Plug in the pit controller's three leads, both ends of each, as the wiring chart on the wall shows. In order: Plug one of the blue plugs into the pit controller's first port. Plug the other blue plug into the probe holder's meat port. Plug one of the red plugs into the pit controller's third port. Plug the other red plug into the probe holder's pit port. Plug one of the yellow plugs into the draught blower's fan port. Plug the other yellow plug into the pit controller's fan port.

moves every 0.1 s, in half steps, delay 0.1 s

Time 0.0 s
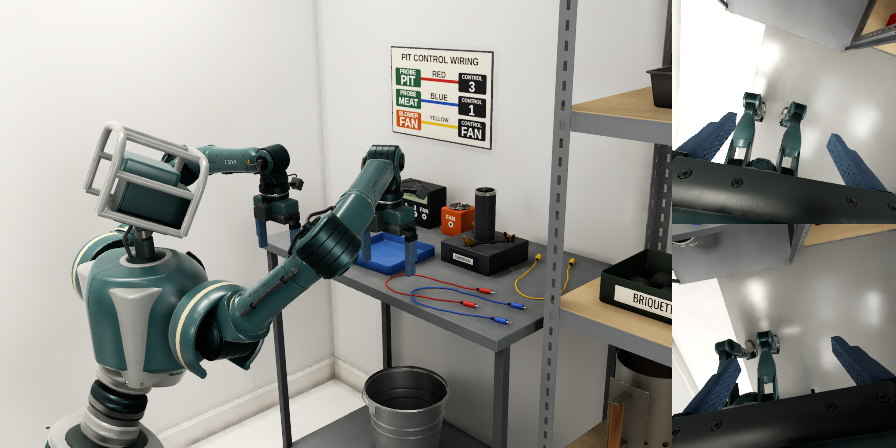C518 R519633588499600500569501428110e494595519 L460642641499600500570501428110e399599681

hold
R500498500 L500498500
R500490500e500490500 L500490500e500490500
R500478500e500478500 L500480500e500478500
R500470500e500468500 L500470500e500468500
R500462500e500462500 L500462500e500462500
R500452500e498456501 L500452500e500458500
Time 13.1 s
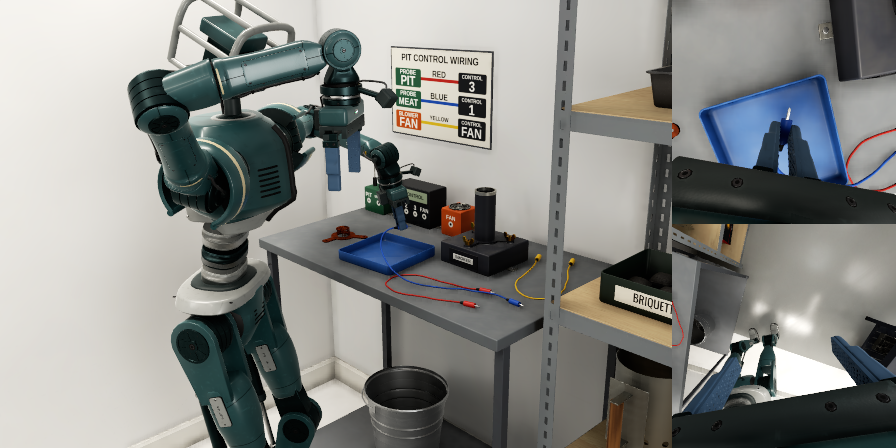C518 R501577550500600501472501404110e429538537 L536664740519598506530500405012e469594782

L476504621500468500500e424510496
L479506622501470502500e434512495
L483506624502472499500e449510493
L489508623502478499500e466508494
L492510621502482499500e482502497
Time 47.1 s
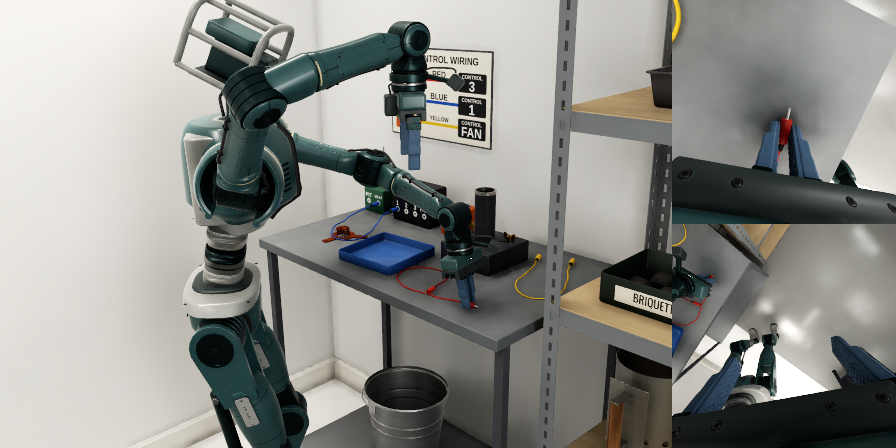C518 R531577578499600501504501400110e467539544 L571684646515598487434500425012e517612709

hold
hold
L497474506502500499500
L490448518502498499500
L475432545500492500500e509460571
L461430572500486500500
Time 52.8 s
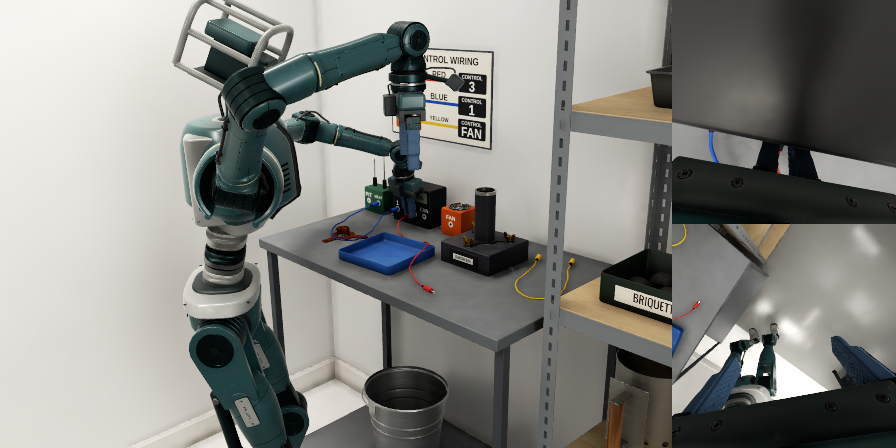C518 R531577578500600501504501400110e467539544 L548675795514598512565500424012e469598785

L520502514
L522502517
L521502516
hold
L512502509
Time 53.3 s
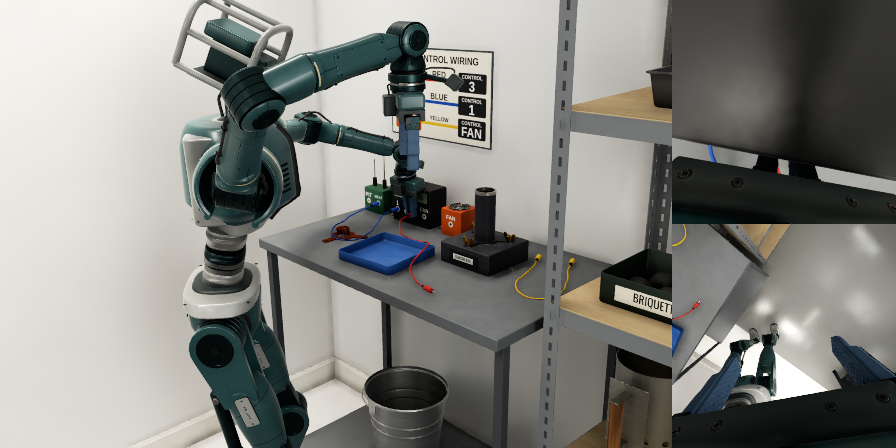C518 R530577578500600501504501400110e467539544 L549675796513599512565501424012e471599784

L506502503
L502502499
L498502497
L498500497
hold
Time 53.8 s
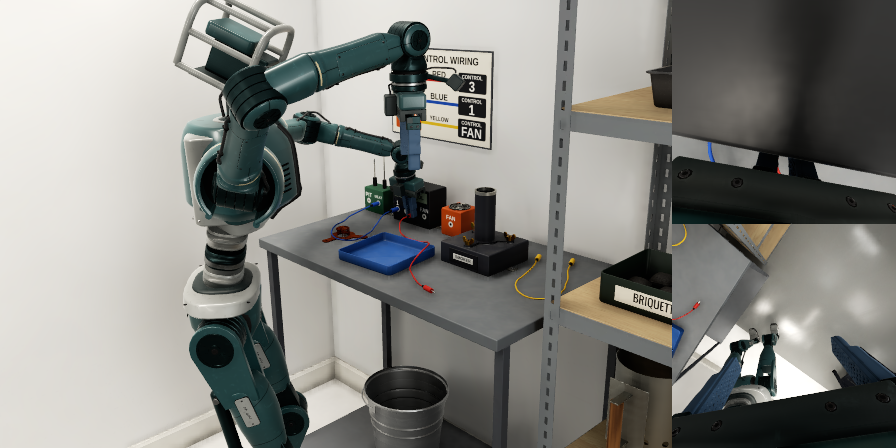C518 R531577578499600501504501400110e467539544 L549675796515598513565500424012e470599785

hold
L499500498498500501521
L501498497
L502494499
L499492498
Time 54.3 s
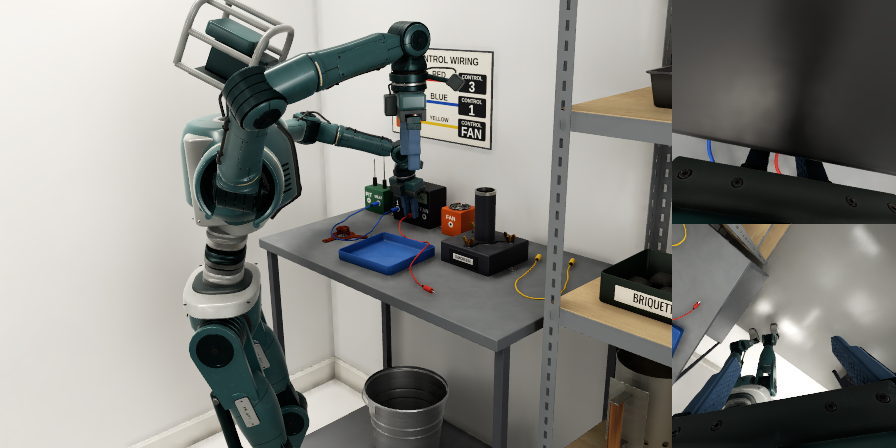C518 R531577578499600501504501400110e467539544 L549675796515598512565500424030e470599785

L491484484
L485474462500502500500
L488468428500510500500
L492470400500518500500
L496476384500534500500e506492499
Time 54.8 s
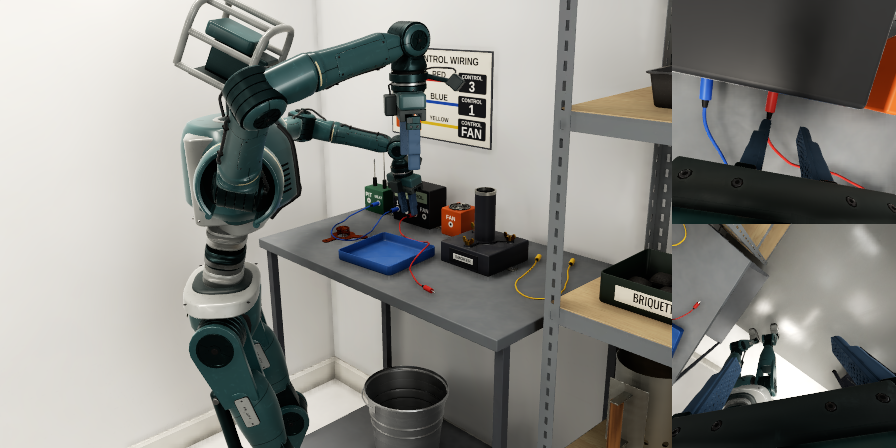C518 R531577578499600501504501400110e467539544 L547669784516598511561500421033e466597786

L499484380500548500500e516492495
L499490375500558500500e521498492
L500492374500560500500e532500488
L500494377500560500500
L501496376498562501500
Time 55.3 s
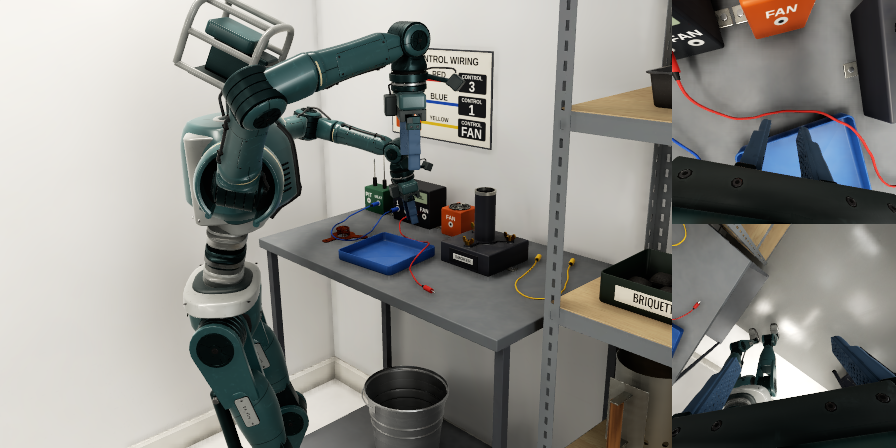C518 R531577578499600501504501400110e467539544 L547665751520598503517500401033e471596785

L501498376498562501500
L500500374500562500500
L500498374499562498500
L501498376497560499500e562502456
L501500376498560501500
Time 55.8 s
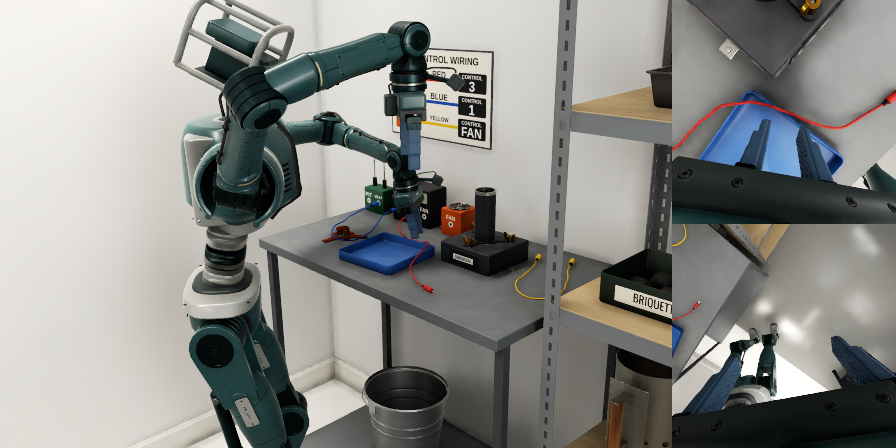C518 R531577578499600501504501400110e467539544 L547665716518598492459500409033e486598777

L500502377500560500500
L499506375500560500500
L501508379500554500500
L501512391499540498500e552508427
L499518408499526498500
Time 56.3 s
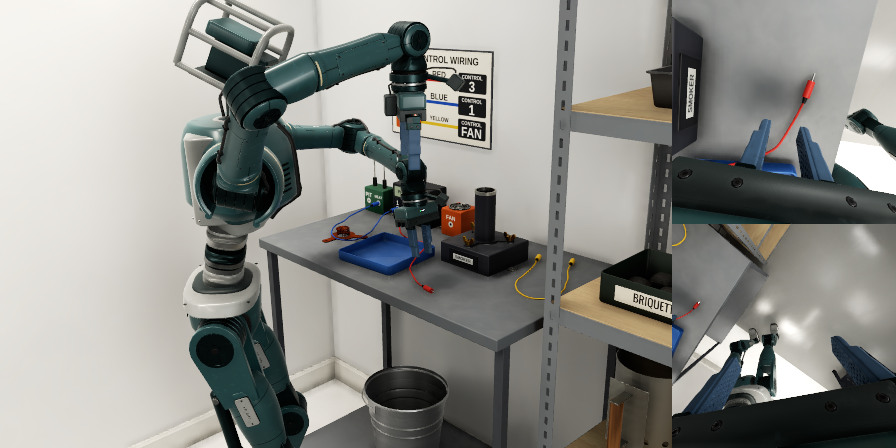C518 R531577578499600501504501400110e467539544 L547666683511598484418500442033e504601759

L498526438500512500500
L499530466498504501500
L501520486
L501508497
hold
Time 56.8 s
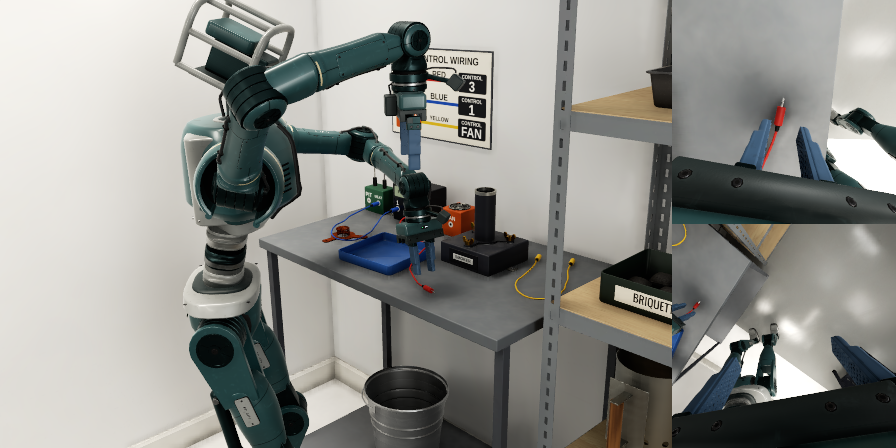C518 R531577578499600501504501400110e467539544 L547672671509598482413499450033e511604747

hold
L508526498502500499500
L516550495502498499500
L511558496
L506546499
L502526499
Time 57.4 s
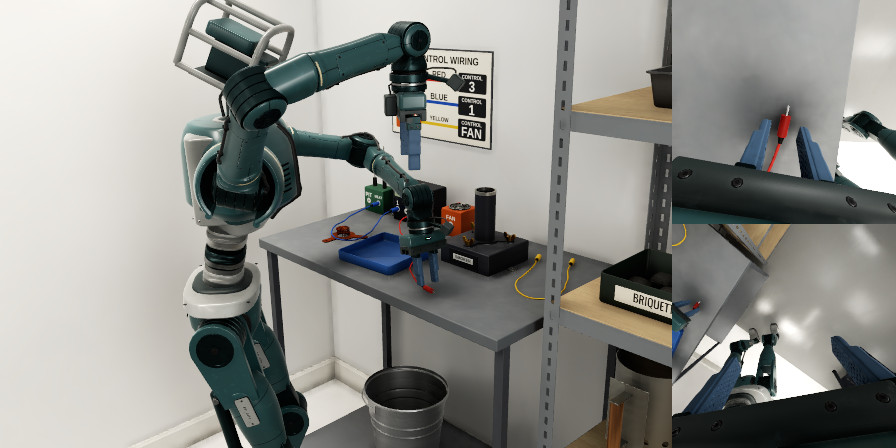C518 R531577578499600501504501400110e467539544 L549680670510598483414500449033e511609744

L500508500
hold
L498500501500500500468
hold
hold
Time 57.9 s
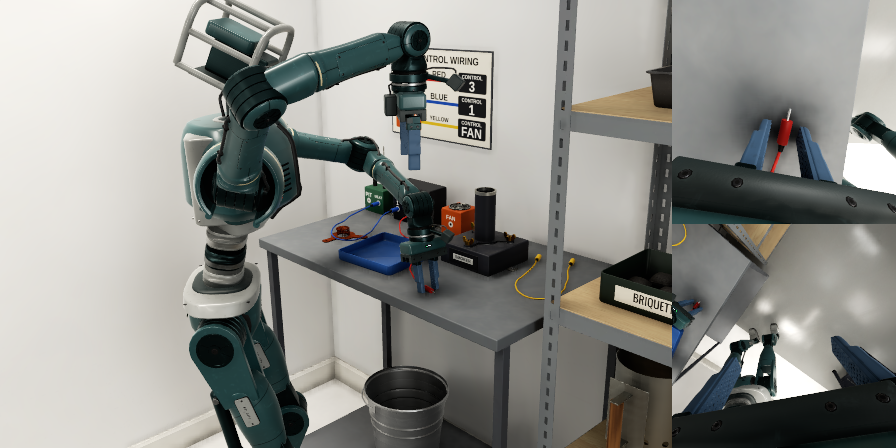C518 R531577578499600501504501400110e467539544 L549684670510598483414500449028e511611744

hold
hold
hold
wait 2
L501474502
L499444505500498500500e503468512
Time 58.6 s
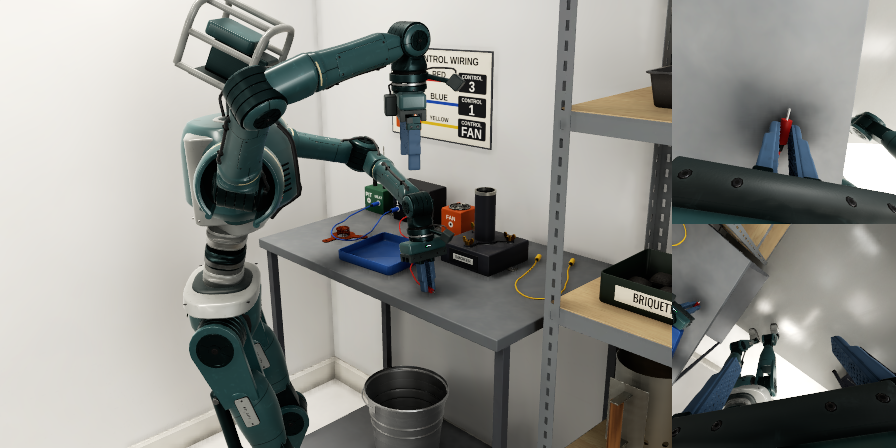C518 R531577578499600501504501400110e467539544 L549684670510598483414500449012e511611744

L495414515500494500500e499450526
L490394527500490500500e494444534
L484388547500484500500e481444551
L478392564501476502500e469444562
L471404580501468502500
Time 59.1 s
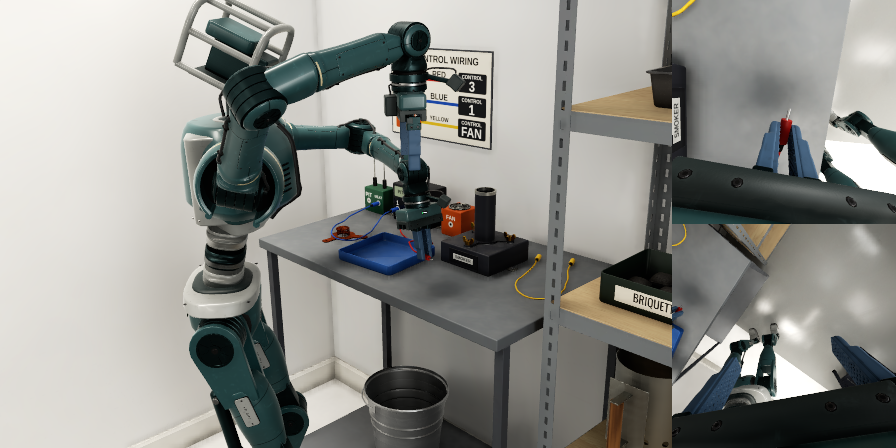C518 R531577578499600501504501400110e467539544 L547660676512598484418500443012e509598752

L468416591500462500500
L465432602500460500500
L461444611501460502500
L459458615501462502500
L457466620501460502500e397484570
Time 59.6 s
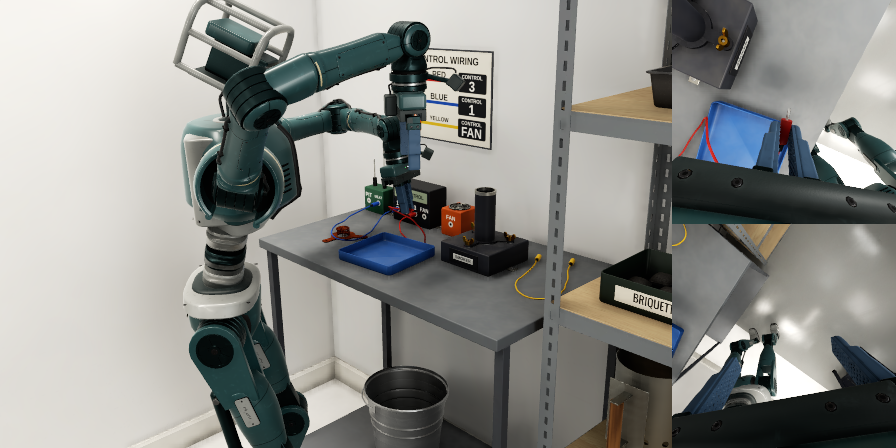C518 R531577578499600501504501400110e467539544 L538639701517598488442500419012e492589772

L457478620501460502500
L455486621500460500500
L455496621500460500500
L457502620501460502500
L458508622501460502500
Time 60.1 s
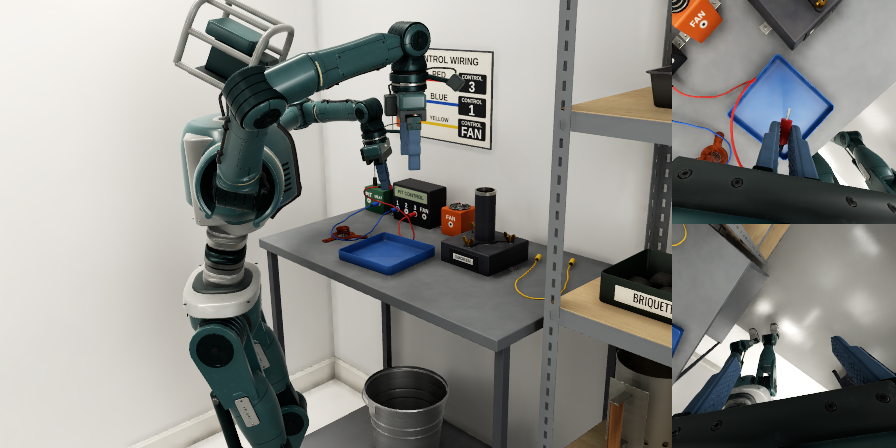C518 R531577578499600501504501400110e467539544 L526633734520598495475500403012e462588788

L458514622500460500500
L460520621500460500500
L460524621502460499500
L463530619503460501500e426506493
Re499502503 L465534618501460502500e440508489
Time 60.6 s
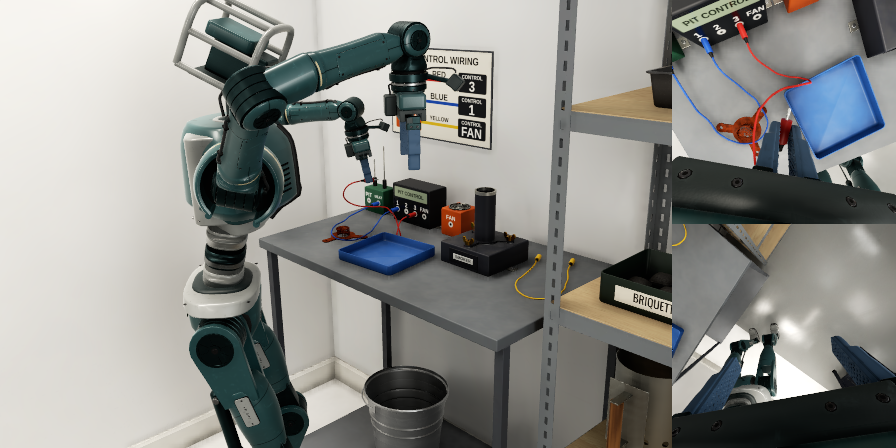C518 R531577578499600501504501400110e467539544 L515637767520598502513500401012e433590790

L468540614500462500500e454504492
L469544616500462500500e464498494
L473552616500462500500e479498496
L478556613502464499500e496500500
L486562610502468499500e512500505
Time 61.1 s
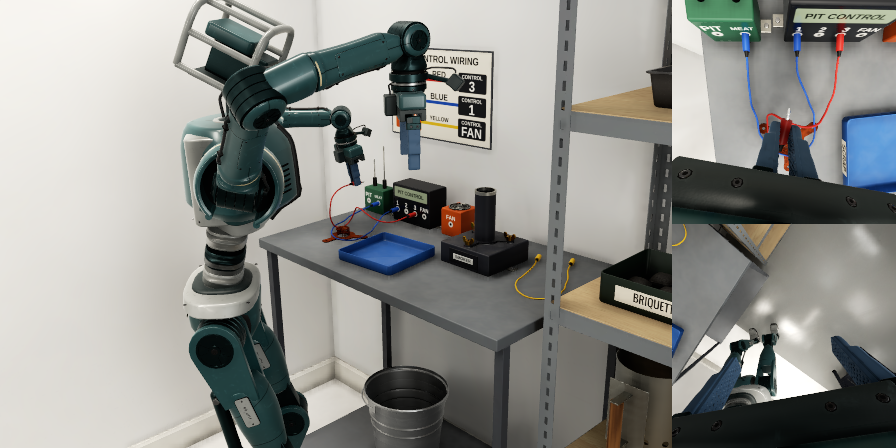C518 R531577578500600501504501400110e466539544 L505649799518598509548500412012e422591788

L495566605500474500500e530500508
Re500498500 L508564593500484500500e546504510
L517560576502492499500
L524548553
L524536532
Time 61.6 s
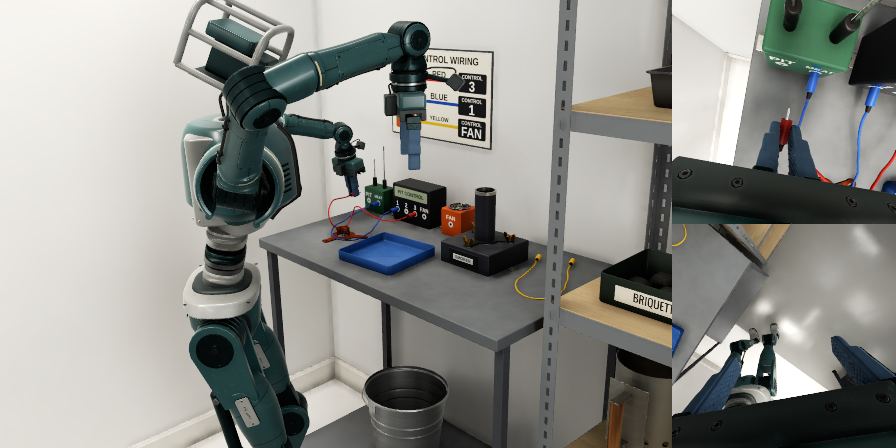C518 R531577578500600501504501400110e466539544 L504666826515598513565500424012e430591790

L518518515
L506506503500500500500
hold
hold
hold
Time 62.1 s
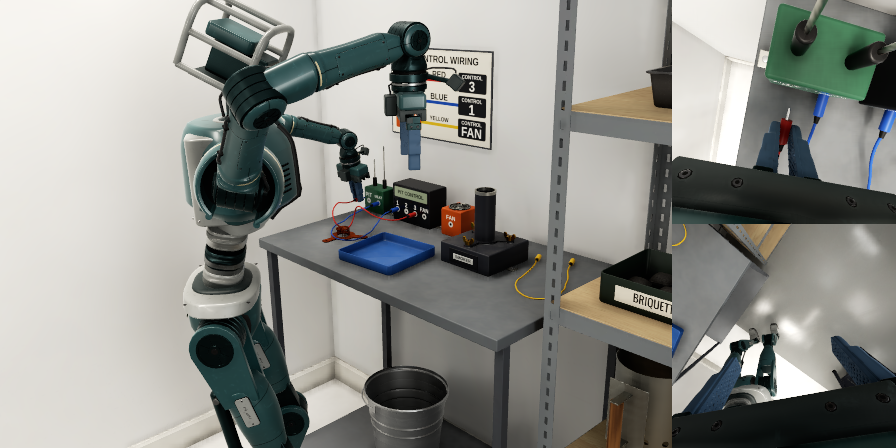C518 R531577578500600501504501400110e466539544 L507671830515598513565500424012e436592790

hold
L502500499
L503500498
hold
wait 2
L499508505
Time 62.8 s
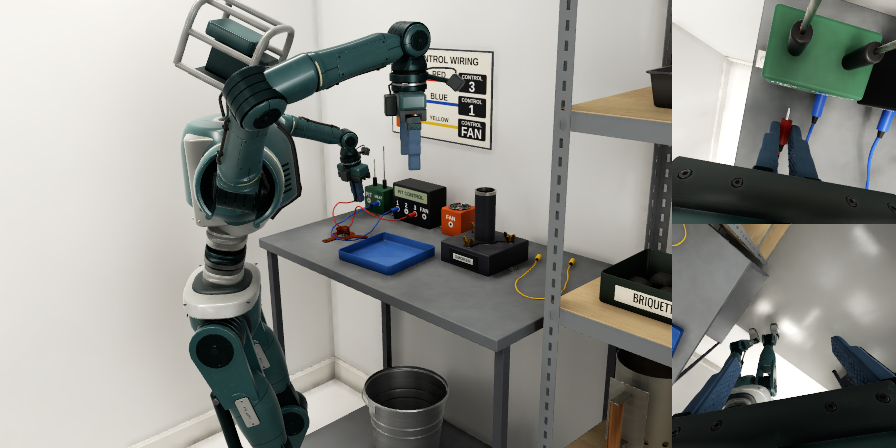C518 R531577578499600501504501400110e466539544 L508671830515598513565500424012e437592790

L500514512
L502516515
L504514514
L508512514498500501500
L508508514
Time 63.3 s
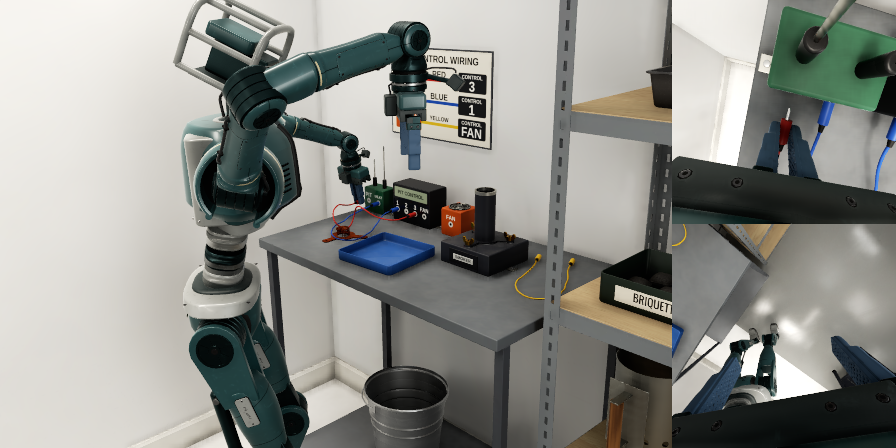C518 R531577578499600501504501400110e466539544 L508674833515598513565500424012e440592791

L510504513
L511502510
L511500507
L511500507
L511500510
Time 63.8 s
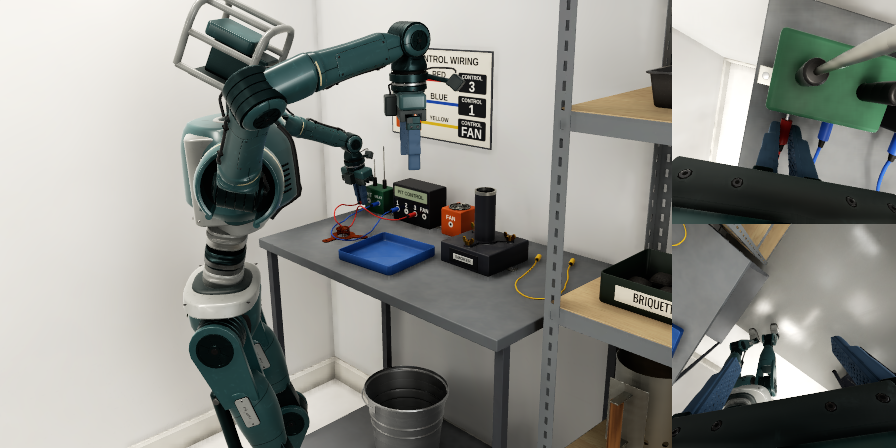C518 R531577578499600501504501400110e466539544 L510675836515598512565500424012e445593791

L514500508
L516500511
L517502513
L520502514
L524502516
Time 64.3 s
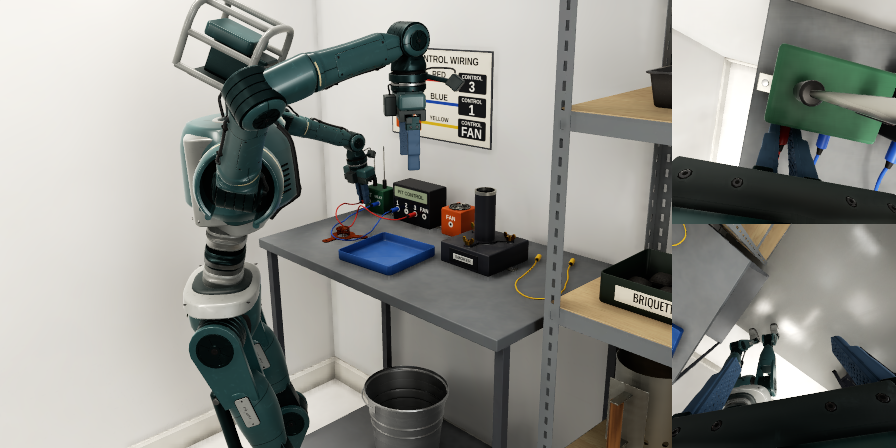C518 R531577578500600501504501400110e466539544 L512675838513598512565500424012e449594790

hold
hold
L512502509
L508502505
L504502500
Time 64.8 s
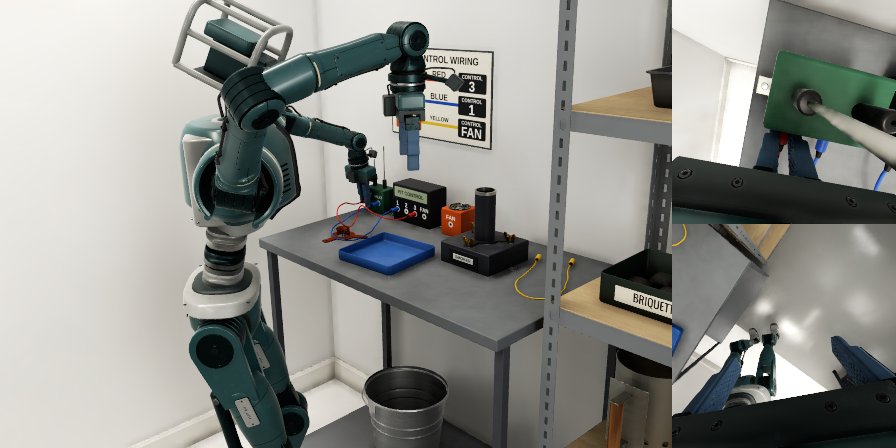C518 R530577578500600501504501400110e466539544 L513675838513599511565500424012e451594790

L501500497
L501500497
hold
L501500497
hold
L501500497500500500520
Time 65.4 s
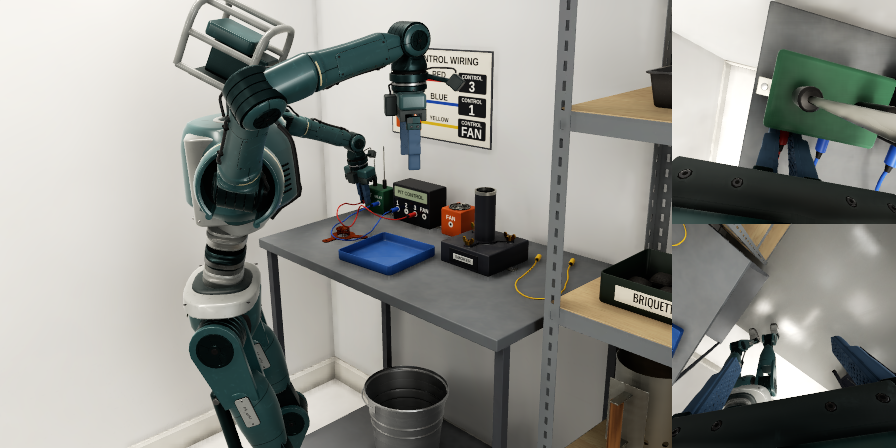C518 R531577578499600501504501400110e466539544 L513675838515598513565500424012e449594790

L501498497
hold
L498496501
L497492499
L488478491
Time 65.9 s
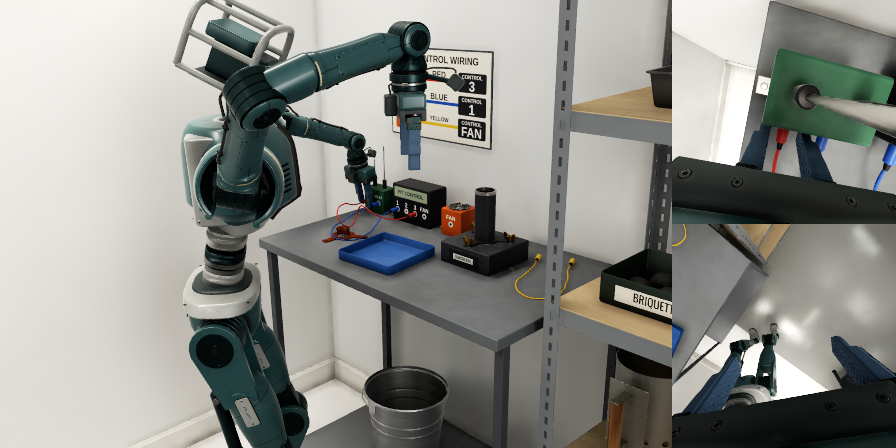C518 R531577578499600501504501400110e466539544 L513674838515598513565500424032e448593790

L474462480
L454440465
L438424450500500500503
Re500498500 L429420442e390500483
L424422438e395506476
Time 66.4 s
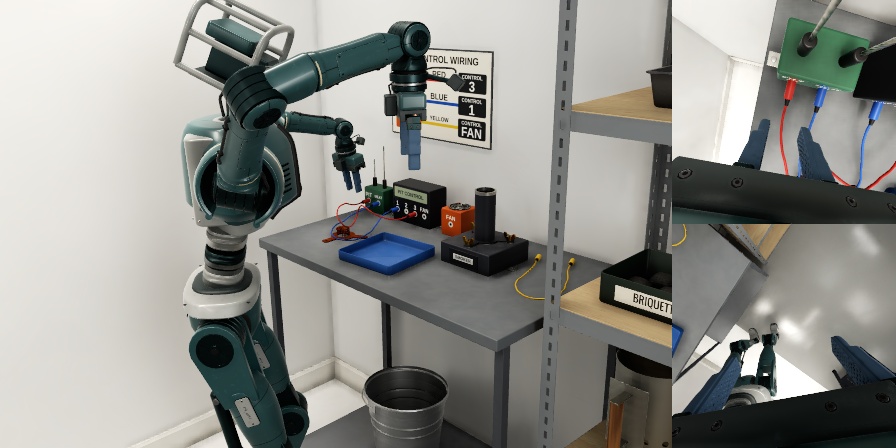C518 R531577578499600501504501400110e466539544 L502660829515598513565500424035e431591790

L419424434
L418426435498502501504
L416428433
L418432432e420502454
L427440439e432504456
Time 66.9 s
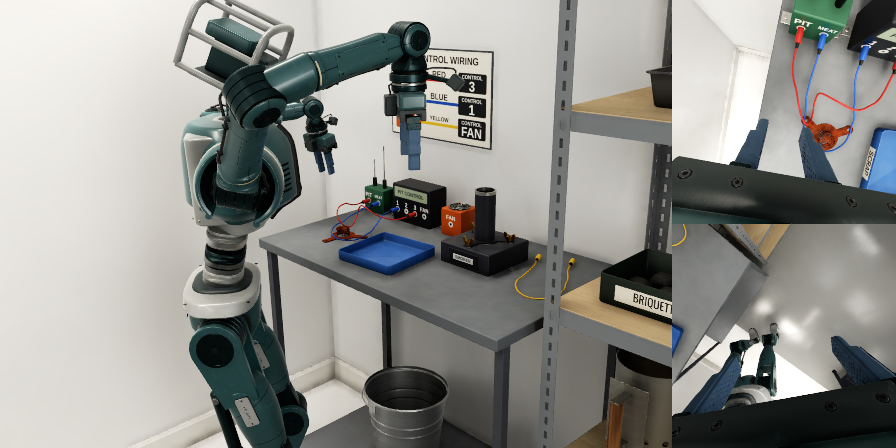C518 R531577578499600501504501400110e466539544 L480639811516598513565500424039e404592781

L436448447e443506459
L451460459
L466472469
L484486484
L495496496
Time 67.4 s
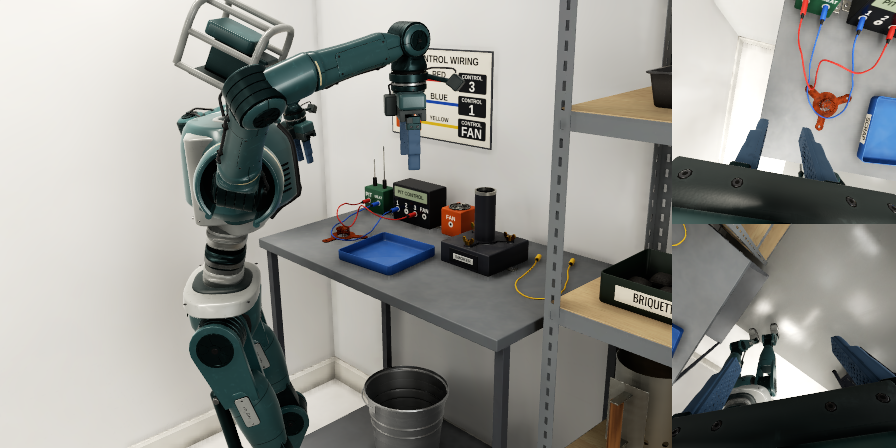C518 R531577578499600501504501400110e466539544 L467628799515598513565500424039e390593770

hold
hold
hold
hold
B501499497
B504494491
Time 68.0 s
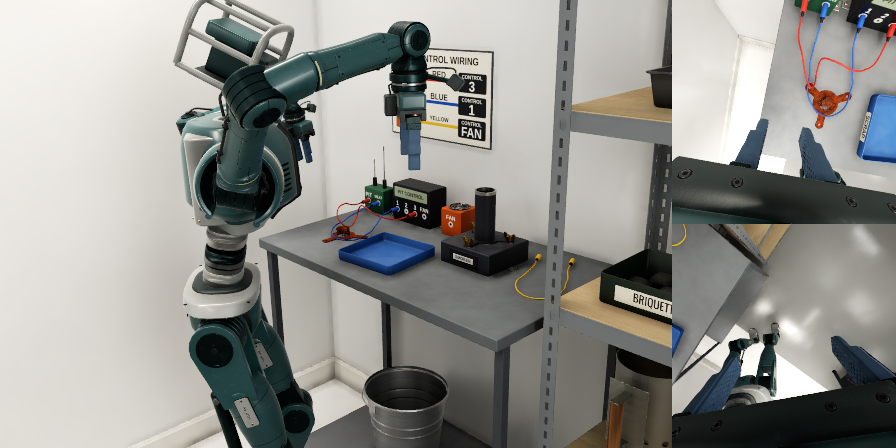C518 R531577578499600501504501400110e466539544 L467627799515598512565499424039e390592770

B509488481
B513482471
B517476462
B520472456
B522468450
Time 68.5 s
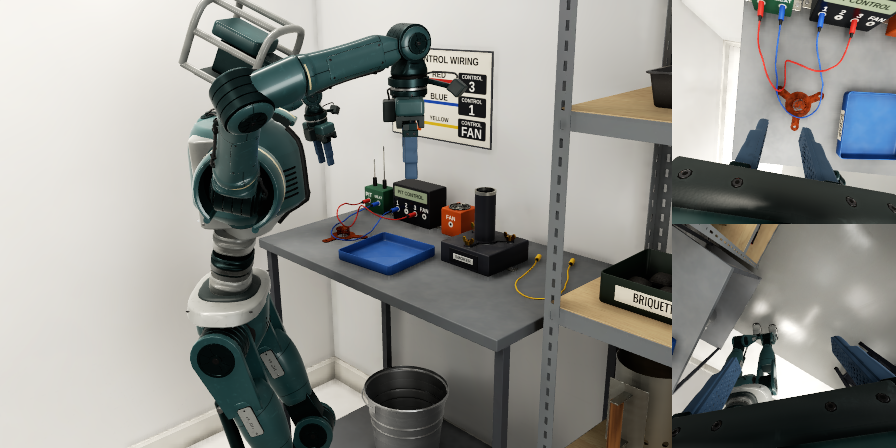C518 R529577560500600501494501400110e462539534 L488628787516598510557499418039e405592766

B524465445
B525463442
B525464442
B524465444
B523467447
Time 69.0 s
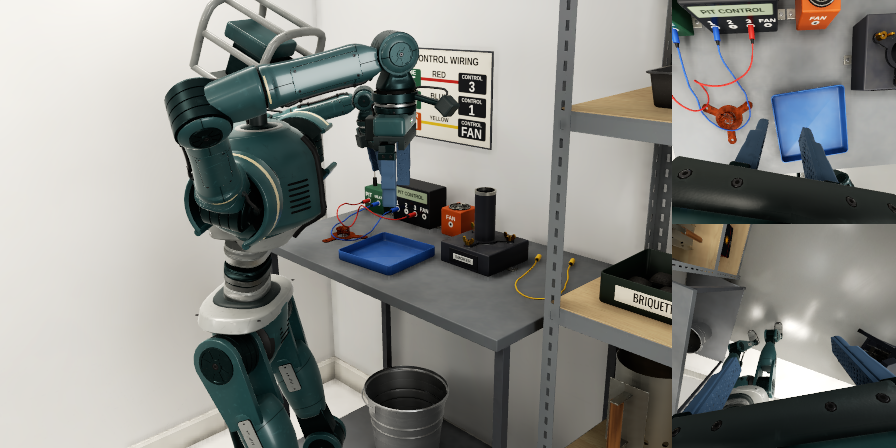C518 R520577522500600501473501404110e450539512 L527627752518598507538500408039e441592750

B521469452
B518474459
B515479466
B511485475
L499502503 B507491485
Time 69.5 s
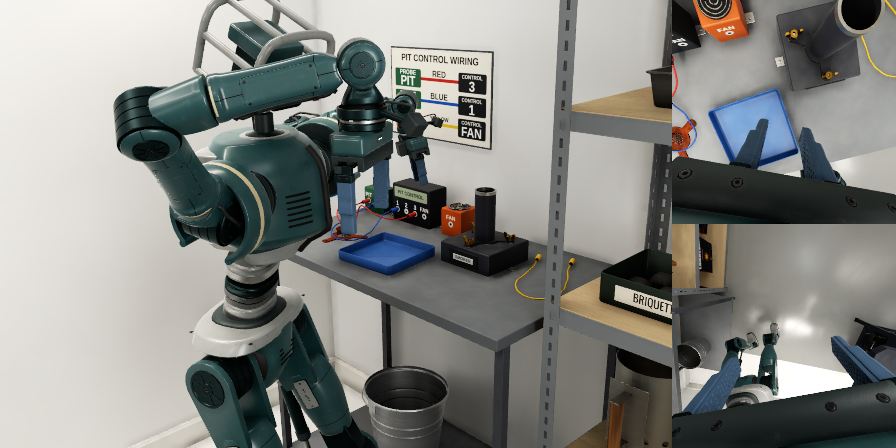C518 R508577495500600501458501409110e436539495 L551627721519598504523500403039e468592732

B502496494
hold
hold
hold
hold
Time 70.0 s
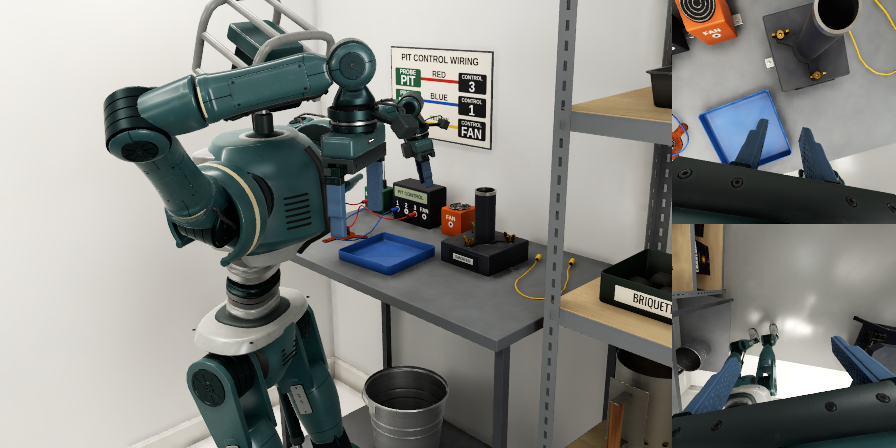C518 R506577493500600501457501410110e433539493 L553628718519598504521499402039e472592729

hold
hold
L502500496
L519502477500498500500
L540504453501494502497
L563510433501486502500
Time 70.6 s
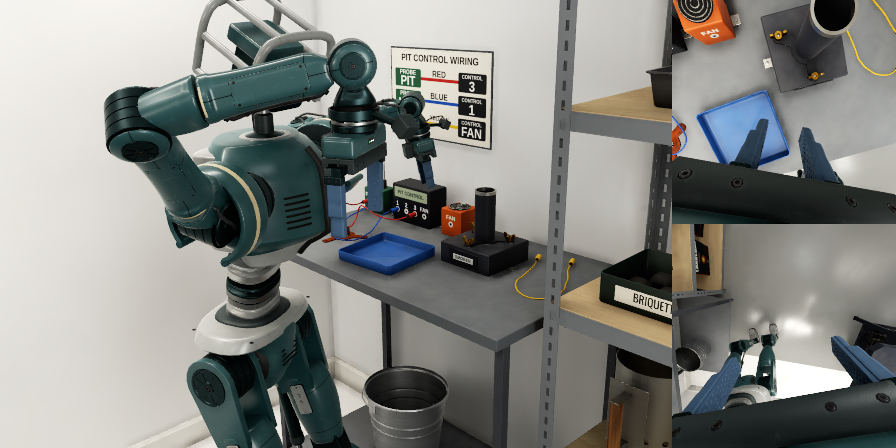C518 R506577493500600501457501410110e433539493 L555628716519598504522499402039e474592729

L583514421500478500491e617490510
L596518423500470500500e636496499
L602520433501464502495
L610526447498462501500
L616532460498462501500
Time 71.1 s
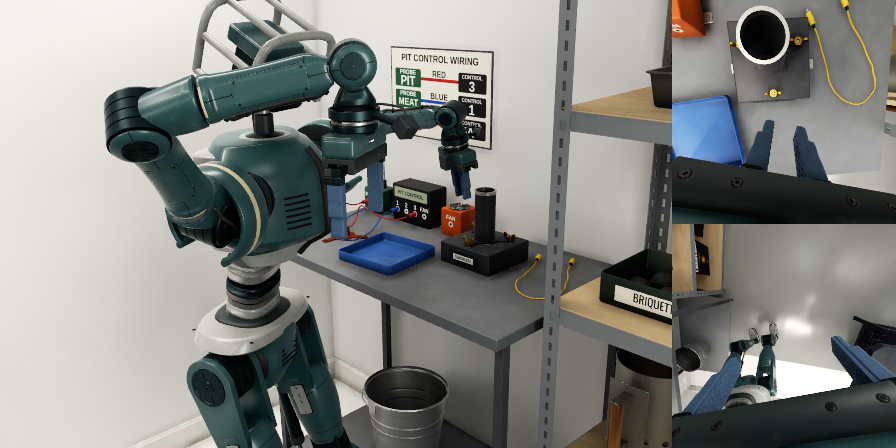C518 R506577493500600501457501410110e433539493 L578632697516598508543501410024e505589730

L618540479498462501500
L616548496498462501500
L612554517500462500500
L609558536499462498497
L594564554497462499500
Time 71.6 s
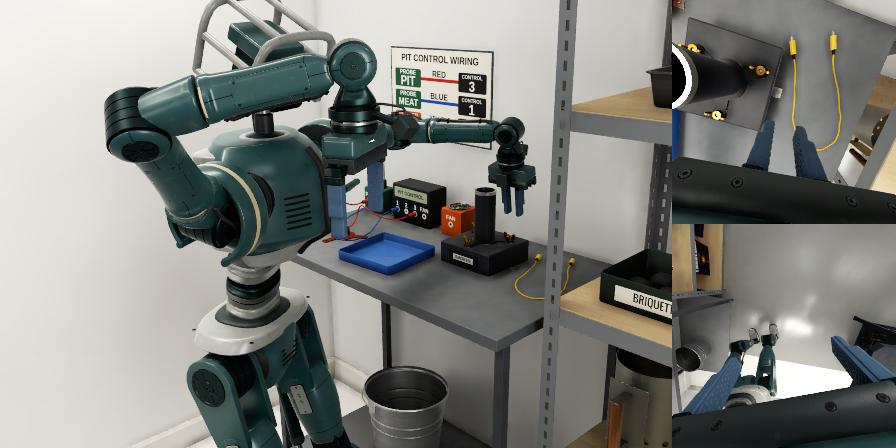C518 R506577493500600501457501410110e433539493 L609644693510599512572501430024e535591717

L580570569499464498500
L560568574499472498500e547518454
L540560572499482498500e533518462
L522544561501490497500e524514474
L509534546
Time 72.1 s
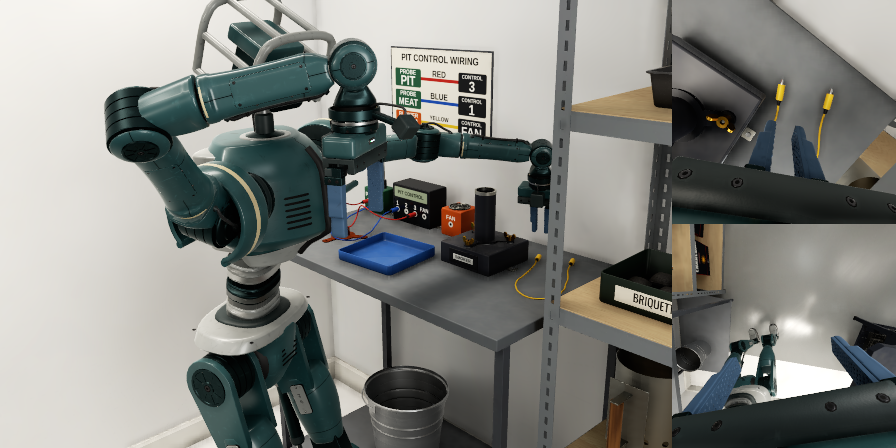C518 R506577493500600501457501410110e433539493 L628661709506599512588500453021e550597703

L505516527
hold
hold
hold
hold
hold
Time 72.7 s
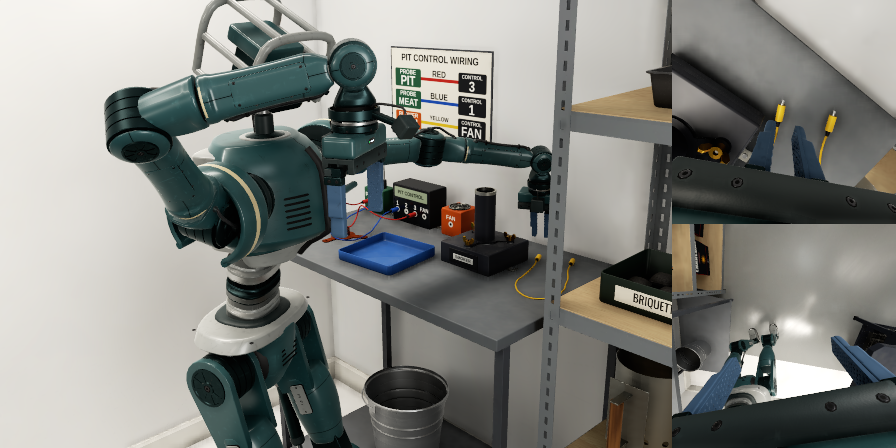C518 R506577493500600501457501410110e433539493 L629665715507599513589500454021e552598701

L499500503
L500500504
L499500503
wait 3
L501508502500498500500
L501518502501496502500
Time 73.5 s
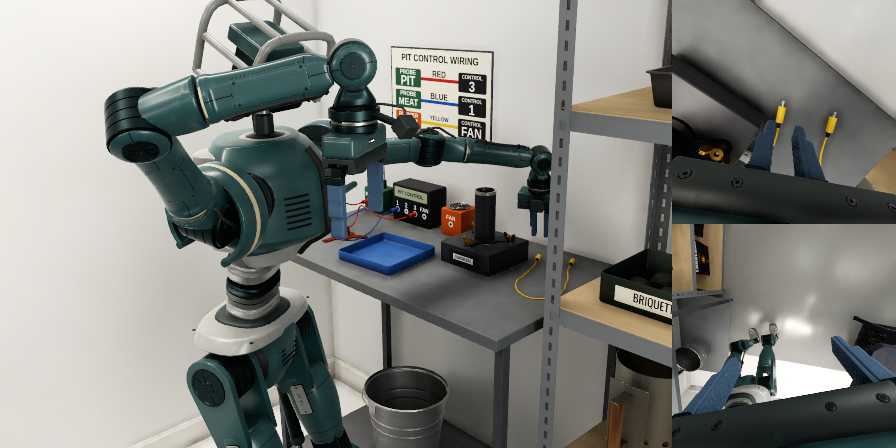C518 R506577493500600501457501410110e433539493 L629666715507599513589500455021e552598701

L503528501
L502534499
L500532500
L500526500
hold
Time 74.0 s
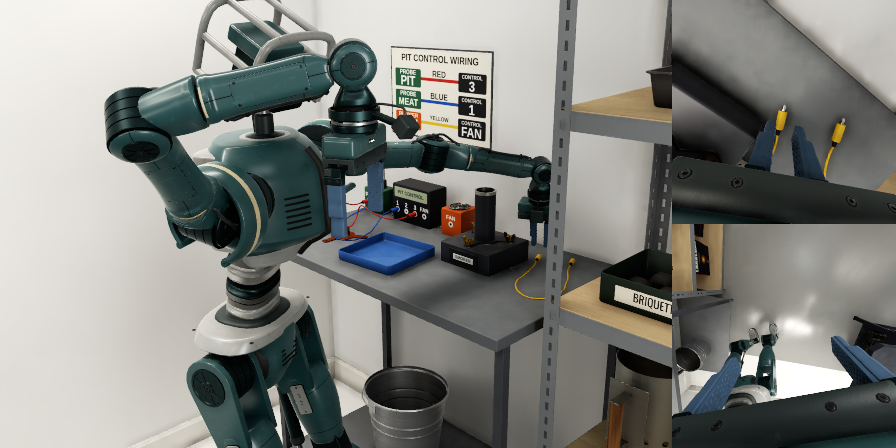C518 R506577493500600501457501410110e433539493 L629673716506599514590501456021e554602698

L500504500
hold
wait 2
L500504500
L500508500
L499512498497500499500
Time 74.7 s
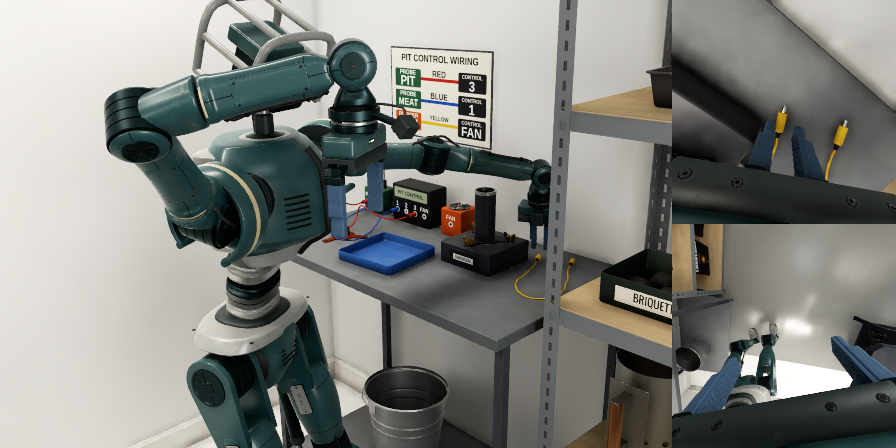C518 R506577493500600501457501410110e433539493 L629675716506599514590501456021e554603697

L501512497
L500512500
L500512500
L500512500
L500512500
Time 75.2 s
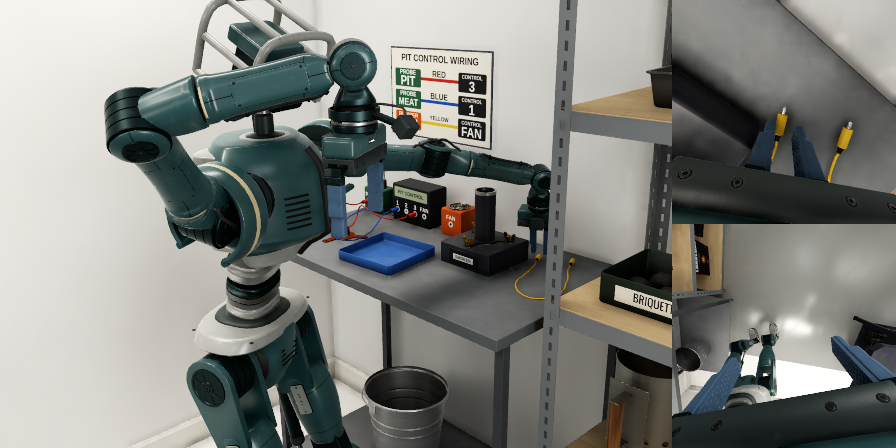C518 R506577493500600501457501410110e433539493 L629678716507599513590500456021e554604696

L500512500
L500510500500502500500
L502510499
L502512499
L500512500
